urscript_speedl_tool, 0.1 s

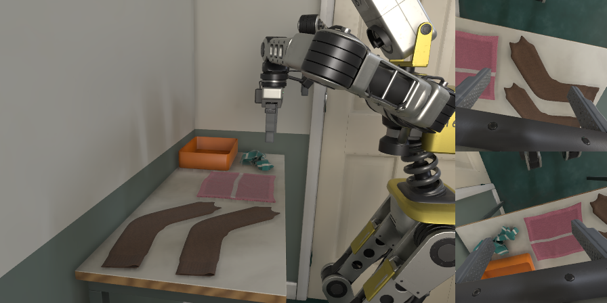R 260 93 1139, 0 100 0, -20 0 -98, 110. L 117 181 857, 0 100 0, -19 0 -98, 110. Base. Camera 1227, 0 26 96, 100 -2 0

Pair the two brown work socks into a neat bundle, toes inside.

speedl(in_tool([0.000, 0.000, 0.000, 0.00, 0.00, 0.00]), a=5) # right
rq_move(0) # right
speedl(in_tool([0.000, 0.000, 0.000, 0.00, 0.00, 0.00]), a=5) # left
rq_move(0) # left
set_base([0.080, 0.002, 0.19])
